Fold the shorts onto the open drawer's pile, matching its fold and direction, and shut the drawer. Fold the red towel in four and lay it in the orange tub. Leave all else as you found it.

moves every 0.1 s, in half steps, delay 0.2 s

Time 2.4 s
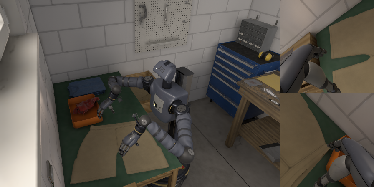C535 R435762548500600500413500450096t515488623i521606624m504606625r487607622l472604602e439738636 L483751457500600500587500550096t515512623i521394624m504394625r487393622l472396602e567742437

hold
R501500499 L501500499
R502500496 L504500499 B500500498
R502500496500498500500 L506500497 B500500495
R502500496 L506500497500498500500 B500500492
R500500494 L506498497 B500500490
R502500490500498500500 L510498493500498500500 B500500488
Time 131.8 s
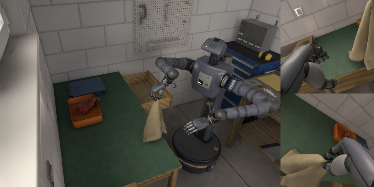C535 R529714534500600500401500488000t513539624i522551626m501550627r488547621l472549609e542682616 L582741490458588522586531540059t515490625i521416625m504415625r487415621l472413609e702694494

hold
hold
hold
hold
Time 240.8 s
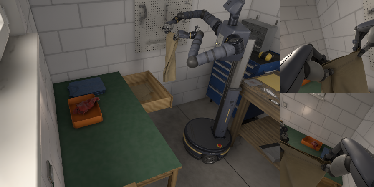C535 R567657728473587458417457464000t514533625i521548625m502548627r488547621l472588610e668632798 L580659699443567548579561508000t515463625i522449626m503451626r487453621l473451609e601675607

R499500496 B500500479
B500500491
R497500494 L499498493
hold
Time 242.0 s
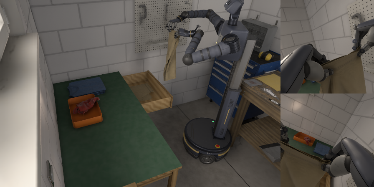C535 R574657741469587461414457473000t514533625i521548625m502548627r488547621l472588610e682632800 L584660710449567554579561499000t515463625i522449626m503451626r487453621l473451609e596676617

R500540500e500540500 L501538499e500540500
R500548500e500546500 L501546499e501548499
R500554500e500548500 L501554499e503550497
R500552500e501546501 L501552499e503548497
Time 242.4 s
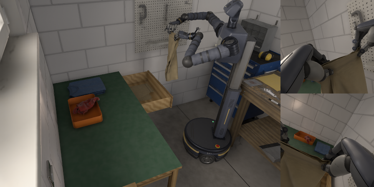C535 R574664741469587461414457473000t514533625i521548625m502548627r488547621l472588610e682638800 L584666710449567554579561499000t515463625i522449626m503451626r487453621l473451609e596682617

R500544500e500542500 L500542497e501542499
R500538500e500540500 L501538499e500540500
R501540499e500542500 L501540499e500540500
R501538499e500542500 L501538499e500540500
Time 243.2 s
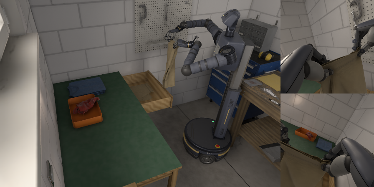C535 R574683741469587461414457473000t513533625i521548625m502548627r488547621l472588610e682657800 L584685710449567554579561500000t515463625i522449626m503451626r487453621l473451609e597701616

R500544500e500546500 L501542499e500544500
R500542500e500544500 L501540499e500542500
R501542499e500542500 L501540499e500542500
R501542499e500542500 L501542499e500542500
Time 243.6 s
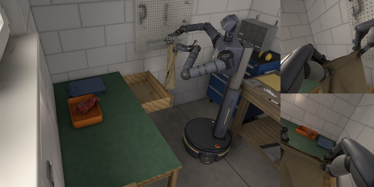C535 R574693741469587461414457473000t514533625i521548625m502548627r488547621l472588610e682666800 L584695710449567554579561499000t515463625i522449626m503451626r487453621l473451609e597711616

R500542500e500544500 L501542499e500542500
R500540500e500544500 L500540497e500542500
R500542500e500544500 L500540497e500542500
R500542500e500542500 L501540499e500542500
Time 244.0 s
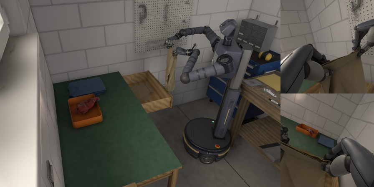C535 R574703741469587461414457473000t513533625i521548625m502548627r488547621l472588610e682676801 L584705710449567554579561499000t515463625i522449626m503451626r487453621l473451609e597720616

R500536500e500540500 L501536499e499538501
R500526500e500538500 L501526499e496534504
R501518499e500526500 L503516497
hold
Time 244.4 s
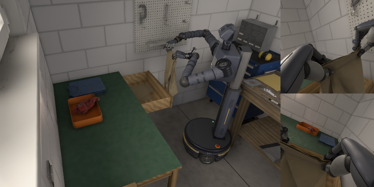C535 R574711741469587461414457473000t513533625i521548625m502548627r488547621l472588610e682685800 L584713710449567554579561499000t515463625i522449626m503451626r487453621l473451609e597729616

hold
hold
hold
hold
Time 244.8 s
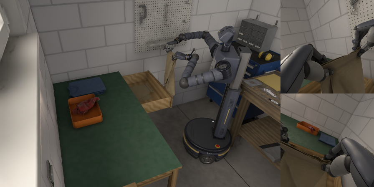C535 R574713740469587461414457473000t513533625i521548625m502548627r488547621l472588610e682688800 L584715710449567554579561499000t515463625i522449626m503451626r487453621l473451609e596731617

hold
hold
hold
hold
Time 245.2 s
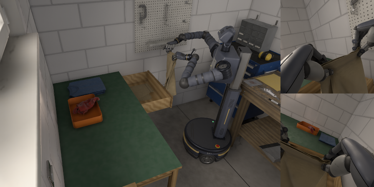C535 R574714740469587461414457473000t514533625i521548625m502548627r488547621l472588610e682688800 L584715710449567554579561499000t515463625i522449626m503451626r487453621l473451609e596731617

hold
hold
hold
hold
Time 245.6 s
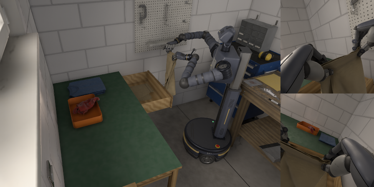C535 R574714740469587461414457473000t514533625i521548625m502548627r488547621l472588610e682688800 L584715710449567554579561499000t515463625i522449626m503451626r487453621l473451609e596731617

hold
hold
hold
hold
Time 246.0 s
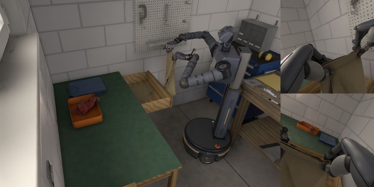C535 R574714740469587461414457473000t514533625i521548625m502548627r488547621l472588610e682688800 L584715710449567554579561499000t515463625i522449626m503451626r487453621l473451609e596731617

hold
hold
hold
hold
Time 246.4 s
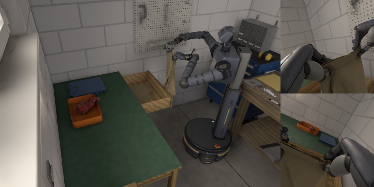C535 R574714740469587461414457473000t514533625i521548625m502548627r488547621l472588610e682688800 L584715710449567554579561499000t515463625i522449626m503451626r487453621l473451609e596731617

hold
hold
hold
hold
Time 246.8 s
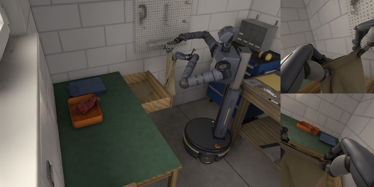C535 R574714740469587461414457473000t514533625i521548625m502548627r488547621l472588610e682688800 L584715710449567554579561499000t515463625i522449626m503451626r487453621l473451609e596732617

hold
hold
hold
hold
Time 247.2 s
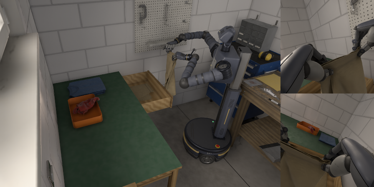C535 R574714740469587461414457473000t514533625i521548625m502548627r488547621l472588610e682688800 L584715710449567554579561499000t515463625i522449626m503451626r487453621l473451609e596732617

hold
hold
hold
hold
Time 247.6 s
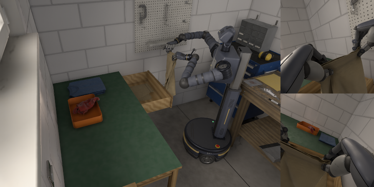C535 R574714740469587461414457473000t514533625i521548625m502548627r488547621l472588610e682688800 L584715710449567554579561499000t515463625i522449626m503451626r487453621l473451609e596732617

hold
hold
hold
R501500501 L501500499
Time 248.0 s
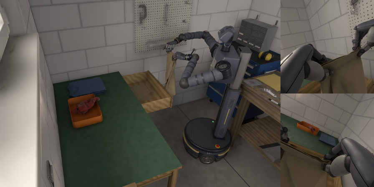C535 R574714740469587461414457473000t514533625i521548625m502548627r488547621l472588610e682688800 L584715710449567554579561499000t515463625i522449626m503451626r487453621l473451609e596732617

R501510501 L503508500500498500500
R503522500500498500500 L507520499501496499500
R504540499501496499500 L510538499503492497500
R504554499503494497500 L514552500502488496500
R507566499502494496500 L517562501502486496500e518532516
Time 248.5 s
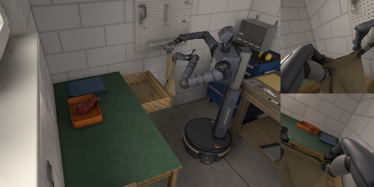C535 R574716740469587461414457472000t514533625i521548625m502548627r488547621l472588610e682689801 L584718710448567554579561501000t515463625i522449626m503451626r487453621l473451609e597733617

R507570499502494496500 L518566499502484496500e521532516
R507572499501494499500 L517568501502484496500e525536515
R509572497503492497500 L518568499503484494500e528536515
R510574499503492497500 L518570499503484494500e528536515
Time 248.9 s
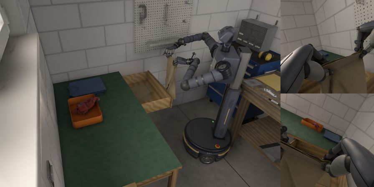C535 R576729740473588461414460468000t514533625i521548625m502548627r488547621l472588610e681692801 L587731710445568549580559510000t515463625i522449626m503451626r487453621l473451609e601740620

R507572499503494497500 L518568499502484496500e539548512
R507572499503494497500 L517568501502484496500e556566510
R507570499503492497500 L517568501504484496500e571574508
R507572499503492497500 L518568499504484496500e578570507
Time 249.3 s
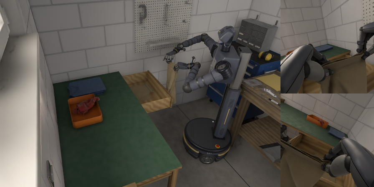C535 R578745740477589461415462463000t514533625i521548625m502548627r488547621l472588610e679695801 L591746710442569543581556520000t515463625i522449626m503451626r487453621l473451609e608749623

R507570499503494497500 L518568499502486496500e566554506
R507568499503494497500 L517564501502486496500
R506562500501494499500 L514558500502486496500
R503546500501496499500 L513544499503490497500
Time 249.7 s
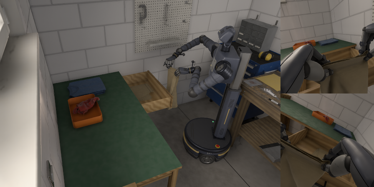C535 R579760739481590461417464458000t514533625i521548625m502548627r488547621l472588610e676701800 L594761710439570538579552531000t515463625i522449626m503451626r487453621l473451609e623763625

R503530500 L510528499501494499500
R500512500 L506512497
hold
hold
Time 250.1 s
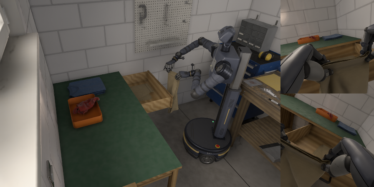C535 R581771739484590461418466455000t514533625i521548625m502548627r488547621l472588610e674706800 L596771710438571534578551537000t515463625i522449626m503451626r487453621l473451609e629767627

hold
B501500499
B509500491
B525499477
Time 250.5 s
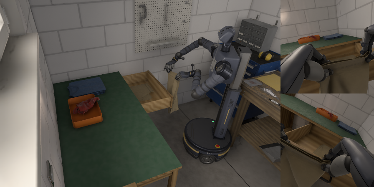C535 R581771739484591461418466455000t514533625i521548625m502548627r488547621l472588610e674706799 L597771710438571533578550538000t515463625i522449626m503451626r487453621l473451609e629767627

R494500505 B540499461
R491504508 L490502504 B549498454
B550498453
B543498459
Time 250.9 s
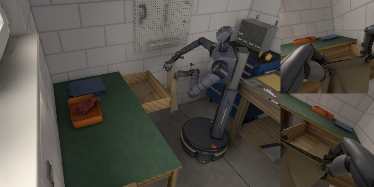C535 R578771747481591462415465460000t514533625i521548625m502548627r488547621l472588610e674706803 L592771718440571537580551533000t515463625i522449626m503451626r487453621l473451609e618767633

B529499473
B512500489
R502492496 L506494492
B500500502
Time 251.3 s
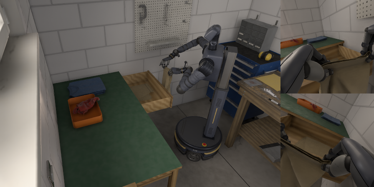C535 R570772766477591464411466471000t514533625i521548625m502548627r488547621l472588610e674706808 L580772735445571544583550523000t515463625i522449626m503451626r487453621l473451609e598767647

B502500502
B504500502
B506500502
B507500502
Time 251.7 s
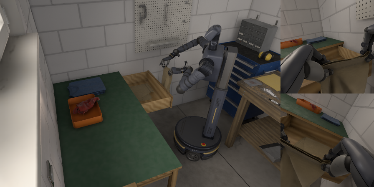C535 R570771765477591464411466470000t514533625i521548625m502548627r488547621l472588610e673706809 L581771735445571544583551523000t515463625i522449626m503451626r487453621l473451609e597767647

B508500502
B508500503
L499496499 B509500503
B510500503
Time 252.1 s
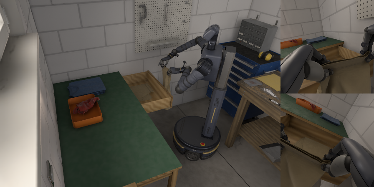C535 R567771766477591464411466470000t514533625i521548625m502548627r488547621l472588610e669706810 L577771735444571544583550524000t515463625i522449626m503451626r487453621l473451609e595767647

B510500503
B510500504
B511500504
B511500504
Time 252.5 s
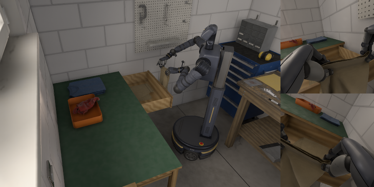C535 R562772767478591464411466469000t514533625i521548625m502548627r488547621l472588610e664706811 L573771736444571543583550524000t515463625i522449626m503451626r487453621l473451609e591767648

B511500503
B510500503
L500496497 B510500503
B510500504
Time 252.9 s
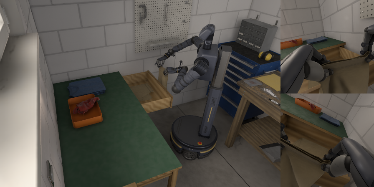C535 R556772767478591464412466468000t514533625i521548625m502548627r488547621l472588610e658706813 L568771737444571542583550525000t515463625i522449626m503451626r487453621l473451609e587767649

B509500503
B508500503
B508500502
B507500502
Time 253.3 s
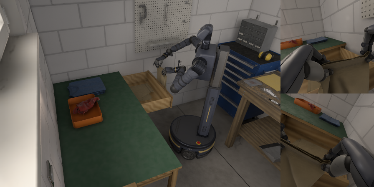C535 R551771767478591464412466467000t514533625i521548625m502548627r488547621l472588610e653706814 L563771737443571542582550526000t515463625i522449626m503451626r487453621l473451609e583767649

B505500502
B504500502
B503500501
B502500500
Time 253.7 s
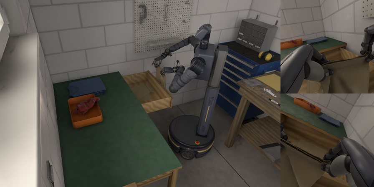C535 R548772768479591463412466467000t514533625i521548625m502548627r488547621l472588610e649706815 L560771737443571542582550527000t515463625i522449626m503451626r487453621l473451609e581767650

hold
hold
hold
R500498500500500500500 L501500499
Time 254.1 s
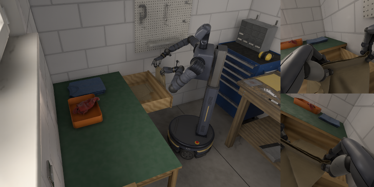C535 R547771768479591463412466467000t514533625i521548625m502548627r488547621l472588610e648706815 L559771737443571541582550527000t515463625i522449626m503451626r487453621l473451609e580767650

R500498500
hold
L499496499
hold
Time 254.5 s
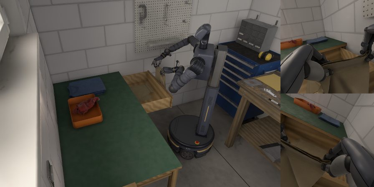C535 R547772768479590463412466467000t514533625i521548625m502548627r488547621l472588610e648706815 L559772737443571541582550527000t515463625i522449626m503451626r487453621l473451609e580767650

hold
hold
hold
hold
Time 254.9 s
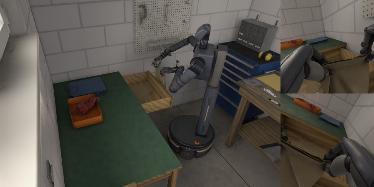C535 R547772768479590463412466467000t514533625i521548625m502548627r488547621l472588610e648706815 L559772737443571541582550527000t515463625i522449626m503451626r487453621l473451609e580767650

hold
R500498500500500500500 L500500500
hold
hold
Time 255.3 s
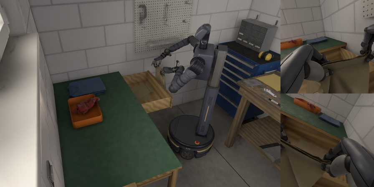C535 R547772768479590463412466467000t514533625i521548625m502548627r488547621l472588610e648706815 L559772737443571541582550527000t515463625i522449626m503451626r487453621l473451609e580767650

hold
hold
hold
hold
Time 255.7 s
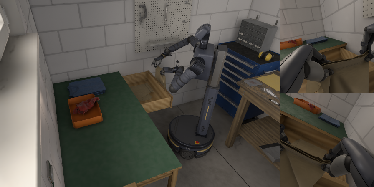C535 R547771768479590463412466467000t514533625i521548625m502548627r488547621l472588610e648706815 L559772738443571542582550527000t515463625i522449626m503451626r487453621l473451609e580767650

hold
hold
hold
hold
